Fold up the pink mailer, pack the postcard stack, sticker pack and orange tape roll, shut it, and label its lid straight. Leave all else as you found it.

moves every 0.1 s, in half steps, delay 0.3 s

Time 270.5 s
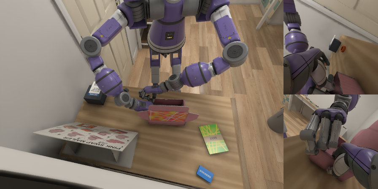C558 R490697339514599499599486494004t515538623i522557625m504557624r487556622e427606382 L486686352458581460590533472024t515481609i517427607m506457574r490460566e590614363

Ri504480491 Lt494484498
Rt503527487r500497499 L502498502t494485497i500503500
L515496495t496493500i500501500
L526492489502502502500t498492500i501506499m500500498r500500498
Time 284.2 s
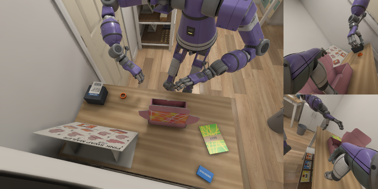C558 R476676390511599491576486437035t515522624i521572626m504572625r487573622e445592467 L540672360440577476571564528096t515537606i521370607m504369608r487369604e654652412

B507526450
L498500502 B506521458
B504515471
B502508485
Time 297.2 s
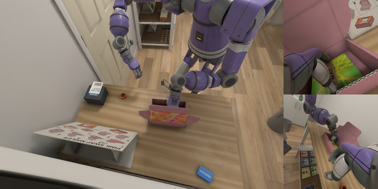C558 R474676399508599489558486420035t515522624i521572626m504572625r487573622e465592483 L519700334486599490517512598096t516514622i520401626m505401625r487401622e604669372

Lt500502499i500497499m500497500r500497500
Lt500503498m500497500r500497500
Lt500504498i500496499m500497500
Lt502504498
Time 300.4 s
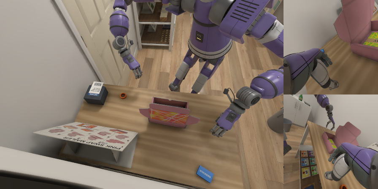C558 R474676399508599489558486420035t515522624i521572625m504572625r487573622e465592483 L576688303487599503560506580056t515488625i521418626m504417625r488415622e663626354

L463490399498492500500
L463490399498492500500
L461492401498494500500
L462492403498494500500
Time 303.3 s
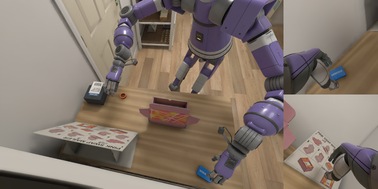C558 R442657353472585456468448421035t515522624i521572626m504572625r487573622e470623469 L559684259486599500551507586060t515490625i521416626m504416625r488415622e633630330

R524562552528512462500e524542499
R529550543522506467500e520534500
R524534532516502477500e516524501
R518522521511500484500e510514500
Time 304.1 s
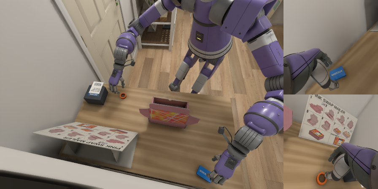C558 R447679372507599491439497421035t515522624i521572626m504572625r487573622e478637469 L559684259486599500551507586060t515490625i521416626m504416625r488415622e633630330

R498512500t500497500i500503500m500503500r500502500 L493510495
R498526500t500492500i500508500m500509500r500508500 L486518490
R498532500t500486500i500513500m500514500r500513500 L484522489
R498530500500502500500i500511500r500511500 L484522491
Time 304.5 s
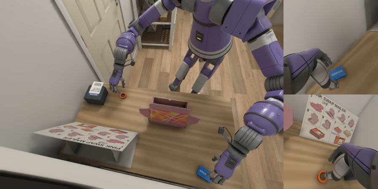C558 R447680373507599492439498421036t515521624i521572626m504572625r487573622e478638469 L559685258486599500551507586060t515490625i521416626m504416625r488415622e633631330

R500530502 L486522490
R500532502 L486526492
R498532500 L489530494498500498500
R498536500 L493536495
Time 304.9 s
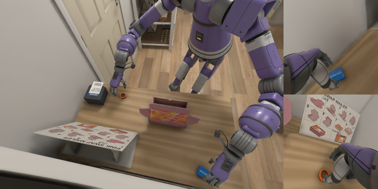C558 R447687373508599492438498421062t514508624i521585626m504586625r487586622e479640468 L555690256486599501551507586060t515490625i521416626m504416625r488415622e627634329

R500542500 L495536497
R500546502 L500534498
R500544500 L500530500
R500536500 L500524500
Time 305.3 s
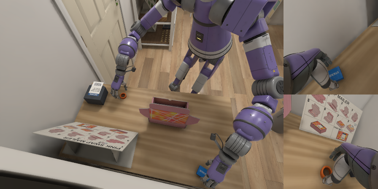C558 R447694373508599492438498421063t515508624i521586626m504586625r487586622e481642468 L554697255487599500551507586060t515490625i521416626m504416625r488415622e622637330

R500522500 L500516500
hold
hold
Rt500504500i500498500m500497500r500497500 Lt500497500i500502500m500503500r500503500
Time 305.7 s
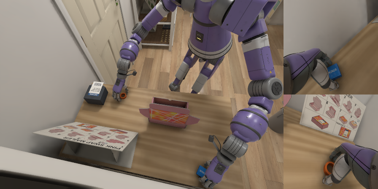C558 R447701373508599492438498421063t515508624i521586626m504586625r487586622e483645466 L554701255487599500551507586061t515491625i521416626m504416625r488415622e620639331

Rt501506500i500496500m500495500r500495500 Lt500495500i500505500m500505500r500505500
Ri500495500r500495500 Lm500505500r500505500
Ri500495500m500495500r500495500 Lt500495500i500505500m500505500r500505500
Rt500504500i500495500m500495500r500495500 Li500505500m500505500r500505500
Rt500504500i500495500m500495500r500495500 Lt500495500i500505500m500505500r500505500
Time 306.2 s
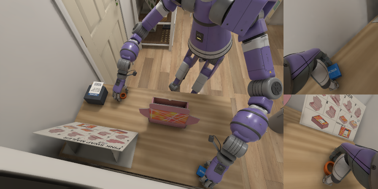C558 R447701373507599492438498421060t515509624i521584626m504585625r487584622e483645466 L554701255487599500551507586057t515490624i521418626m504418625r488418622e620639331

Rt500504500i500495500m500495500r500495500 Li500505500m500505500r500505500
Rt500504500i500495500m500495500r500495500 Lt500494500i500506500m500505500r500505500
Rt500505500i500494500m500495500r500495500 Li500506500m500505500r500506500
Ri500494500m500495500r500495500 Lt500499500i500506500m500505500r500506500
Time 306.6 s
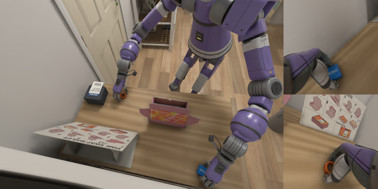C558 R447701373507599492438498421050t515513624i521578626m504579625r487577622e483645466 L554701255487599500551506586051t515490624i521424626m504425625r488424622e620639331

Rt500505500i500494500m500495500r500495500 Li500506500m500505500r500506500
Rt500505500i500494500m500495500r500495500 Li500501500m500506500r500501500
Rt500501500i500499500m500495500r500495500 Lt500493500i500502499m500500499r500501499
Rt500503499i500498499m500501500r500496500 Lt500485499i500505498m500500499r500502499
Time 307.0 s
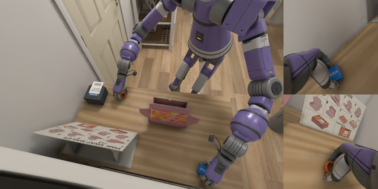C558 R447701373507599492438498421041t515516625i521571626m504573625r487571622e483645466 L554701255487599500551506586044t515490624i521431626m504430626r488430622e620639331

R500504500t500509499i500495499m500499500r500497500 Lt501479498i500508498m500502498
Rt501515498i499491498m500498499 Lm500504499
Rt501519497i499490498m500496499 Li500509498m500505499
Rt501517497i499490497m500495499 L498516500t500480498
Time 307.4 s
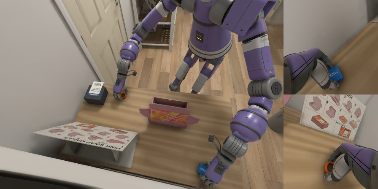C558 R447701373507599492438498421038t515516624i521568626m504571625r487565622e483645466 L554701255487599500551507586043t515490624i521433625m504432625r488432622e620639331

Rt501518497i500489497m500494499r500499500 L498524500
Ri500488497 L500526500i499508498
Li499509498
hold
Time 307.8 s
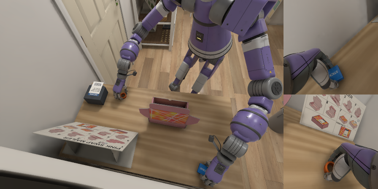C558 R447701373507599492438498421036t515519624i521568626m504571625r487563622e483645466 L554701255487599500551507586042t516490624i521434625m504433625r488433622e620639331

hold
L500508502
L503492504
L508472513
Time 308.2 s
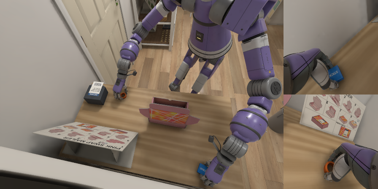C558 R447701373507599491438498421035t515519625i522567626m504570625r487563622e483645466 L554701255487599501551506586042t515490624i521434625m504433625r488433622e619639330

R500500500 L515456524
R502486500 L524454540
R504466499 L531458555
R506444497 L538470572502502500500
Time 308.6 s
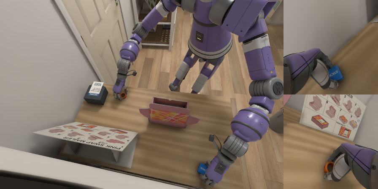C558 R447701373507599492438498421035t515518625i522567626m504570625r487563622e483645466 L555697257487599500551507586041t515489624i521433626m504433625r487432622e626637331

R512434498500498500500 L540482584502506500500
R525436491500492498500 L540490592502508500500
R538444487500486498500 L540494594502508500500
R547462481500480500500 L540498592502506500500
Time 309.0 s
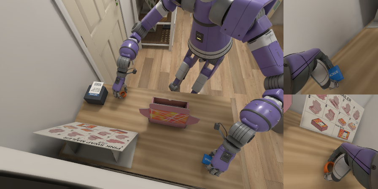C558 R447695373507599492438498421035t515518625i522567626m504570625r487563622e482643468 L561690267487599499551507586041t515489624i521433626m504433625r487432622e638632334

R555476477500474500500e493490493 L540498594502508500500
R560482474500472500500e494492491 L540498596504508499500
R559484477500472500500 L540496592504506499500
R561486476500472500500 L536496593502506498500
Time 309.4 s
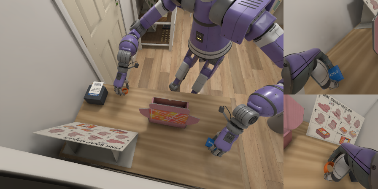C558 R456683370509599492447498415035t515518625i522567626m504570625r487563622e480640468 L570688289487599500556507583041t515489624i521433626m504433625r487432622e657623343

R560484474498470500500t502518496i499490497 L528494594502506498500
R560486474498470498500 L497488590
R555488477500474498500 L464482580502504500500
R534492485500484500500 L440478572
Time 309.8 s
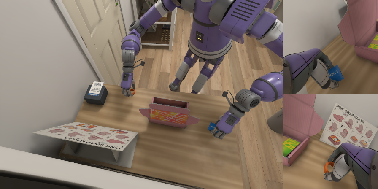C558 R469679365509599494466497406035t515518625i522567626m504570625r487563622e479639465 L577687309488599502560506580041t515489624i521433626m504433625r487432622e666623358

L429478568
L422478563
L421478556500498500500
L417482546500496500500
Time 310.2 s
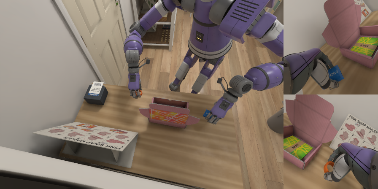C558 R478677361510599495481497402035t515519624i521567626m504570626r487563622e479639462 L571684324488599503562506578041t515489624i521433626m504433625r487432622e665629361

L415488532502494500500
L412494521504492499500
L409496515502490500500
L409494513502490500500
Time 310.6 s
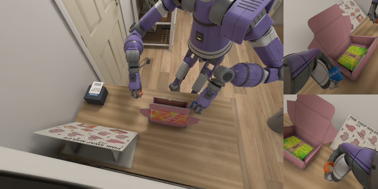C558 R478677361510599495481497402035t515519624i521567626m504570626r487563622e479639462 L552679336488599502560506580041t515489624i521433626m504433625r487432622e645648355

L413494512502492500500
L447496508500494500500
L478500504500498500500
hold
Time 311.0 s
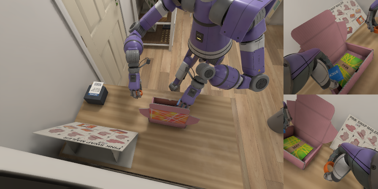C558 R478677361510599495481497402035t515519624i521567626m504570626r487563622e479639462 L533678339488599503554504584041t515489624i521433626m504433625r487432622e620660355

L502500500
hold
hold
L494530481
